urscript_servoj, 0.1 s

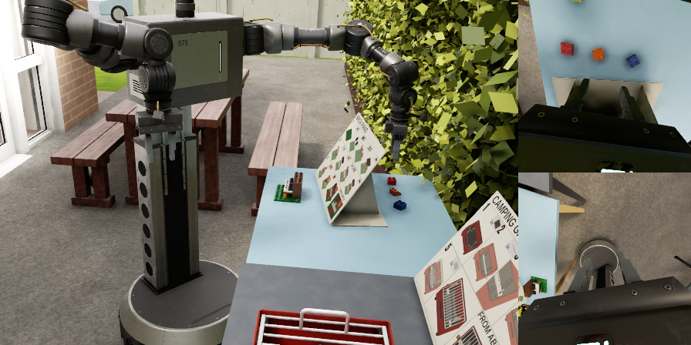R joints 120 47 -116 136 -73 11 12, 394 -299 317, 0 0 -100, -28 -96 0, 46. L joints 97 55 -123 71 -65 12 -31, 528 558 174, 0 0 -100, 66 -75 0, 55. Torso joints 789. Base. Camera 1474 -885 804, -70 60 -40, 64 77 3
servoj([2.0935, 0.8169, -2.0299, 2.3696, -1.2760, 0.1969, 0.2133]) # right
rq_move(148) # right
servoj([1.6961, 0.9657, -2.1493, 1.2461, -1.1383, 0.2140, -0.5434]) # left
rq_move(129) # left
set_torso([0.789])
set_base([0.000, 0.000, 0.0000])

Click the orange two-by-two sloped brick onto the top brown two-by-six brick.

servoj([2.0982, 0.8167, -2.0289, 2.3680, -1.2775, 0.2033, 0.2120]) # right
servoj([1.5943, 0.9445, -2.1313, 1.1451, -1.0749, 0.2289, -0.4159]) # left
set_torso([0.787])
set_base([0.000, 0.000, 0.0005])
